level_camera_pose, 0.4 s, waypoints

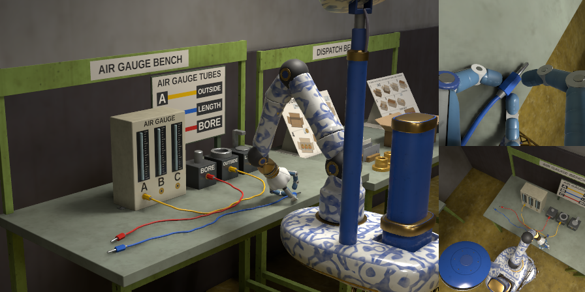R 268 797 2300, 54 70 47, 83 -35 -44, 29, tips 0 -22 133, 19 11 133, -19 12 133. Base. Camera 1671, 0 26 97, 100 0 0
R567699825554570547583465456029t500500500i500500500m500500500 B500500500

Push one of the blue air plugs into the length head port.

R568700825554570547583464457015t500506500i492496500m507495500
